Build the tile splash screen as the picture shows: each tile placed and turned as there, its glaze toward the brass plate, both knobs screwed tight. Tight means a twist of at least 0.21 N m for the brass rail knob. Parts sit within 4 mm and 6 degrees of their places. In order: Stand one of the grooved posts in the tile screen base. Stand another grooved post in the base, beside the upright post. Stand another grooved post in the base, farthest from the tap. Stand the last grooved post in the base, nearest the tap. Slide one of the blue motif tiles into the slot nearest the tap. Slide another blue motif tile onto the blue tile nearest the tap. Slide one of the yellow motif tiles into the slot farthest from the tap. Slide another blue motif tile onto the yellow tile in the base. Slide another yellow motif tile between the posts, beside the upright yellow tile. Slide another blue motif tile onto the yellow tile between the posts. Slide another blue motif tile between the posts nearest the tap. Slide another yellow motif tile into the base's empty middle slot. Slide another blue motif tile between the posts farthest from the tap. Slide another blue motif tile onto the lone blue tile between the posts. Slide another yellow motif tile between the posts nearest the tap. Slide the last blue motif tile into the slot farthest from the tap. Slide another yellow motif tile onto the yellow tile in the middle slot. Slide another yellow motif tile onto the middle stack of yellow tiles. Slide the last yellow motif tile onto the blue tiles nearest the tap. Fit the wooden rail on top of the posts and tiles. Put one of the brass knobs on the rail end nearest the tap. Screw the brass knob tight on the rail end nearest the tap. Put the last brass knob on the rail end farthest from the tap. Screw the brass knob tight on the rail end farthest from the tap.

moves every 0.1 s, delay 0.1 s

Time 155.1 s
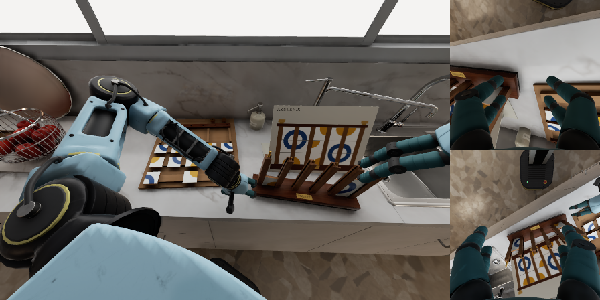C549 R579556278500600500415500553112t519434631i519566631m481566631r481434631e609511208 L514630314527595519406522525066t518541631i519459631m481459631r481541631e436549330 E532549

L415499523478528528500e446505474
L413499522479529527500
L412498522481530525500
L411498522482532524500
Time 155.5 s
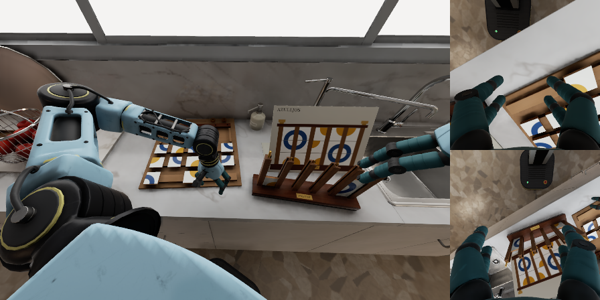C549 R579556278500600500415500553112t519434631i519566631m481566631r481434631e610511208 L488630321499600493414503551066t518541631i519459631m481459631r481541631e418549322 E532549

L411498522484533522500
L410498521485534521500
L410497520487535520500
L411497518489535520500
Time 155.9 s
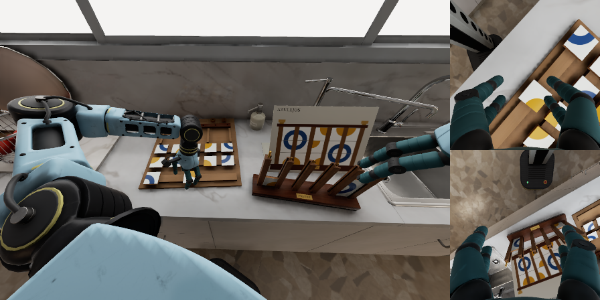C549 R579556278500600500415500553112t519434631i519566631m481566631r481434631e610511208 L460629328473594481438498578066t518541631i519458631m481459631r481541631e408552314 E532549

L413498517491536519500
L420500514493534517500
L429501511494532516500
L443504508496527514500
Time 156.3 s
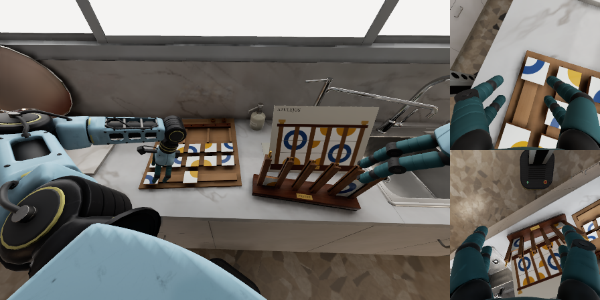C549 R579556278500600500415500553112t519434631i519566631m481566631r481434631e610511208 L434629334451586486472500596066t518541631i519458631m481459631r481541631e400555305 E532549

L459507505498522512500
L475507503500515509500
L487505501
hold
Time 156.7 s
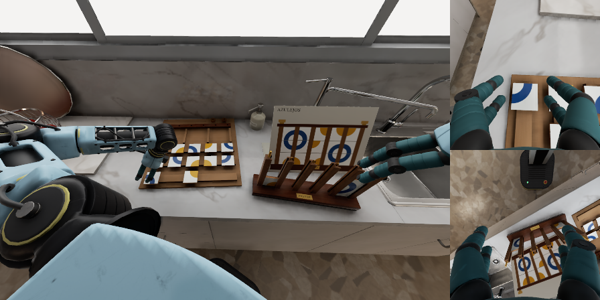C549 R579556278500600500415500553112t519434631i519566631m481566631r481434631e610511209 L421631336440580496495501600066t518541631i519458631m481459631r481541631e396557299 E532549

hold
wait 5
L501499498
hold
hold
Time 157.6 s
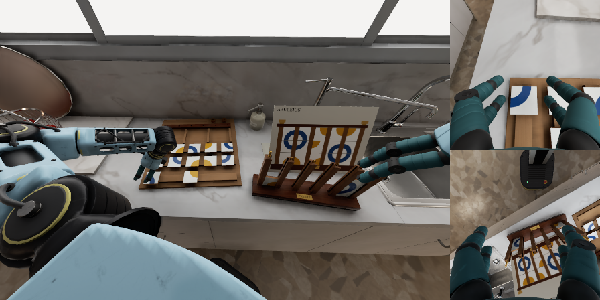C549 R579556278500600500415500553112t519434631i519566631m481566631r481434631e610511208 L420631336439579498497500600066t518541631i519458631m481459631r481541631e395557299 E532549

hold
L500508498
L500516498
L500523498
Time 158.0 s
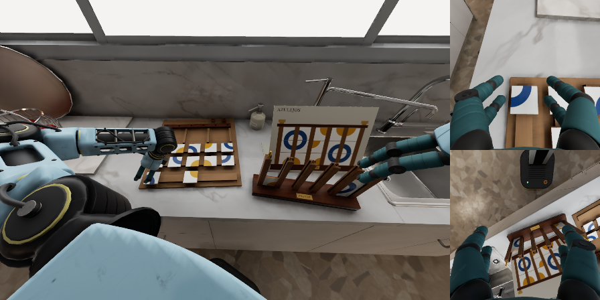C549 R579556278500600500415500553112t519434631i519566631m481566631r481434631e610511209 L420632336439579498497500600066t518541631i519458631m481459631r481541631e396557299 E532549

L501525499500501500500
L501522499
L501518498
L500511498500500500500
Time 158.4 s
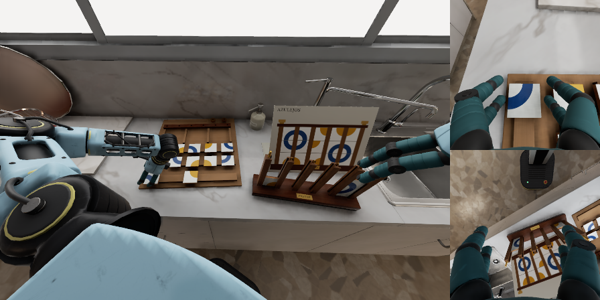C549 R579556278500600500415500553112t519434631i519566631m481566631r481434631e610511208 L420640336438579498497500600066t518541631i519458631m481459631r481541631e398556303 E532549

hold
hold
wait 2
Lt500495500i500504500m500505500r500496500
hold
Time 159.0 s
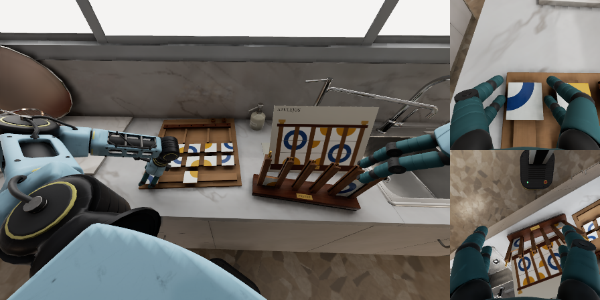C549 R579556278500600500415500553112t519434631i519566631m481566631r481434631e610511208 L420642336438579498497500600066t518541631i519458631m481459631r481541631e399556305 E532549

Lt500495500i500504500r500496500
Lt500496500i500505500m500505500r500495500
hold
Lt500497499i500505499m500506499r500494499
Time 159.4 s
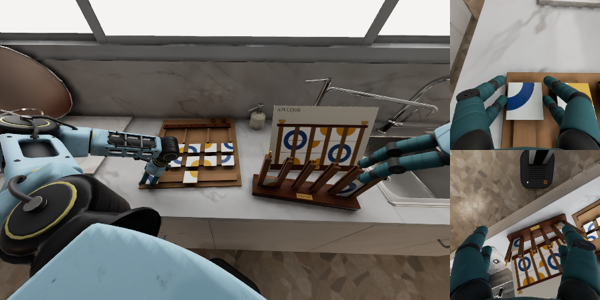C549 R579556278500600500415500553112t519434631i519566631m481566631r481434631e610511208 L420642336438579498497500600057t518536631i519463632m481463631r481537632e399557304 E532549

Lt500490498i500516497m500518497r500482497
Lt500483496i500526493m500529493r500471493
Lt500502501i500498501m500502500r500497500
Li500490502m500502500
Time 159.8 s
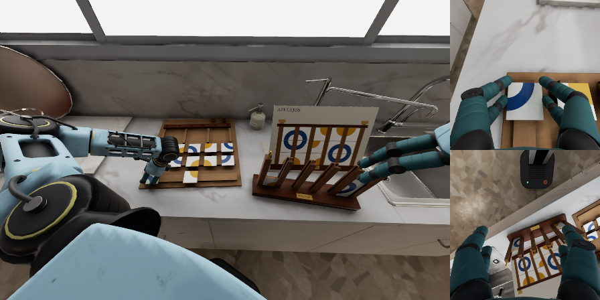C549 R579556278500600500415500553112t519434631i519566631m481566631r481434631e610511208 L420642336438579498497500600032t518526629i519477629m481465631r481535631e399557304 E532549

Li500485503m500503500
Lr500496500
L500497498m500505500r500495499
L500491498
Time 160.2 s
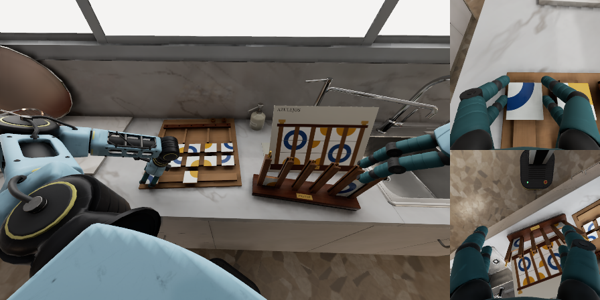C549 R579556278500600500415500553112t519434631i519566631m481566631r481434631e610511208 L420642336438579498497500600049t518533631i519468631m481463631r481537632e399556304 E532549

L501484499m500506499r500494499
L501477499m500507499r500494499
L500478499r500493499
Lm500508499
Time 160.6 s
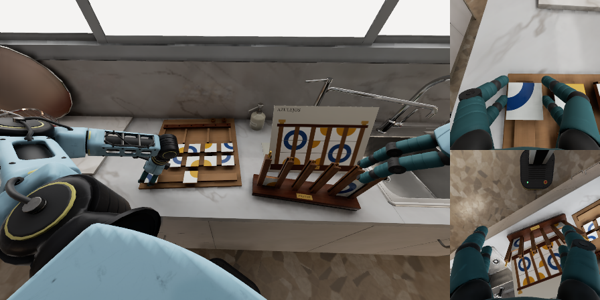C549 R579556278500600500415500553112t519434631i519566631m481566631r481434631e610511208 L420638336438579498497500600050t518533631i519467631m481464631r481536631e398556302 E532549

L500492498r500492499
L500497499
Lm500509499r500491499
hold
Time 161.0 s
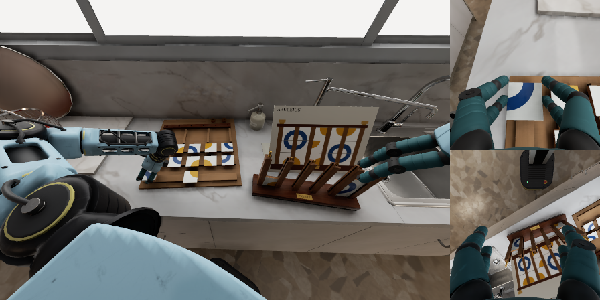C549 R579556278500600500415500553112t519434631i519566631m481566631r481434631e610511208 L420635336438579498497500600050t518533631i519467631m481464631r481536631e397556301 E532549

Lm500510499r500490499
L501499498
L509496496500496497500m500511499
L521492493500492494500r500489499
L537488490501486490500
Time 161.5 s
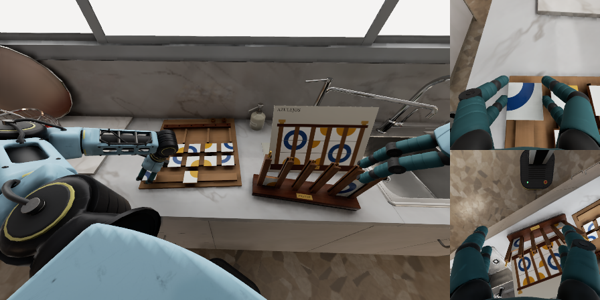C549 R579556278500600500415500553112t519434631i519566631m481566631r481434631e610511208 L421635336439579498497500600050t518533631i519467631m481464631r481536631e397556301 E532549

L550485486501482487500m500512499r500488499
L564485481501478485500m500512498
L574485478501475483500m500513498r500487499
L581487476502473481500
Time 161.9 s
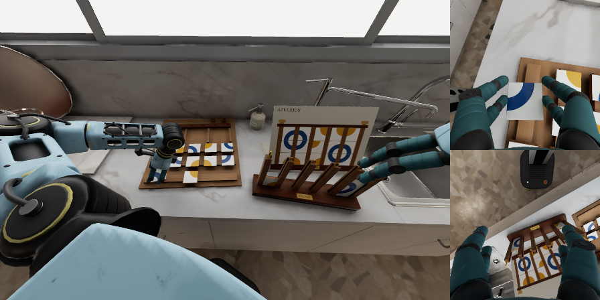C549 R579556278500600500415500553112t519434631i519566631m481566631r481434631e610511208 L434631332450586489480500598050t518533631i519467631m481464631r481536631e399555305 E532549

L585489475502472480500m500513498
L586491474503472479500r500486498
L587492474503472478500m500514498
L587493474504472477500r500485498
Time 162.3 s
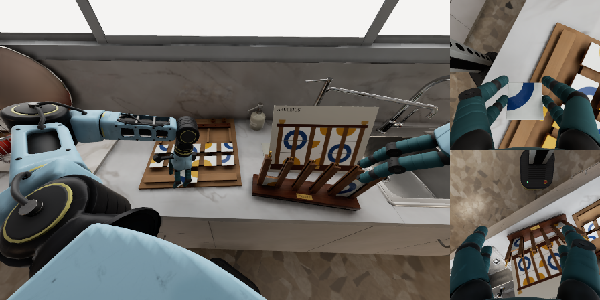C549 R579556278500600500415500553112t519434631i519566631m481566631r481434631e610511208 L457628326469593481456503590050t518533631i519467631m481465631r481536632e406554313 E532549

L587494475504472476500e525497521
L588494475505473474500m500515498e526496520
L588494476505473473500r500484497
L588492476506472472500m500515497
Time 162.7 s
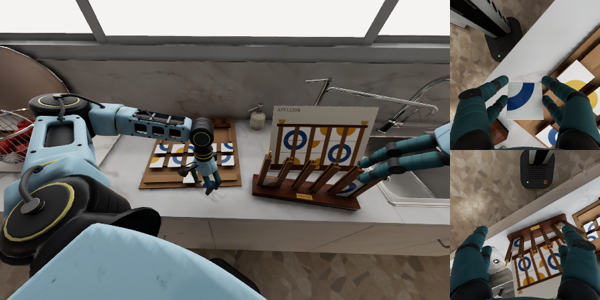C549 R579556278500600500415500553112t519434631i519566631m481566631r481434631e610511208 L485627318497598481433512574050t518533631i519467631m481465631r481536632e414553320 E532549

L587491477506471470500m500516497r500483497
L586489478506470468500
L584487479507470466500r500483497
L579483480507471464500m500517497
